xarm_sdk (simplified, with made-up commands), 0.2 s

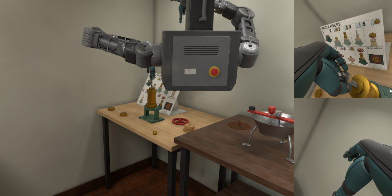R 517 14 694, 52 1 -85, 84 -19 51, 96, tips 15 -12 123, 21 106 124, 4 106 125, -13 107 122. L 455 209 301, 1 0 -100, -99 13 -1, 27, tips 15 -25 124, 24 -67 125, 5 -67 125, -10 -42 56. Base. Camera -1128 220 564, 97 1 -25, 1 -100 0
right.set_servo_cartesian([517.1, 14.4, 693.8, 149.2, -6.0, 80.9])
right.set_gripper_position(850)
right.move_thumb(15.0, -12.1, 123.1)
right.move_index(21.1, 105.7, 124.2)
right.move_middle(4.0, 106.3, 125.3)
right.move_ring(-12.5, 106.7, 121.6)
left.set_servo_cartesian([454.7, 209.0, 301.1, -179.7, -0.1, -97.3])
left.set_gripper_position(243)
left.move_thumb(14.6, -24.7, 124.0)
left.move_index(24.5, -67.3, 125.0)
left.move_middle(4.5, -66.8, 124.8)
left.move_ring(-9.9, -41.9, 55.7)
base.move(0.0, 0.0, 0.0)

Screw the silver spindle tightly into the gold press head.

right.move_thumb(14.9, -12.0, 123.1)
right.move_index(21.1, 105.6, 124.3)
right.move_ring(-12.6, 106.7, 121.6)
left.set_servo_cartesian([454.8, 209.1, 300.9, -179.7, -0.1, -97.1])
left.set_gripper_position(339)
left.move_thumb(14.6, -19.2, 124.0)
left.move_index(24.4, -72.8, 125.0)
left.move_middle(5.3, -72.7, 124.8)
left.move_ring(-9.8, -40.8, 62.5)
base.move(0.1, 0.0, 0.0)
